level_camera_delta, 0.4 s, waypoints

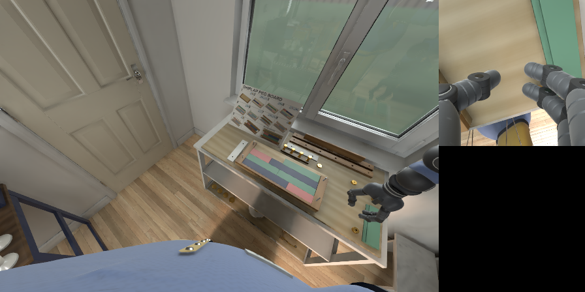R 627 692 214, 2 100 -3, 49 -4 -87, 29, tips 0 -26 177, 15 25 178, -15 26 178. Base. Camera 1517, 0 76 65, 100 1 0

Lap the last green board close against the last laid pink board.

R580508441504455502501t500500500i500500500m500499500 B500500500
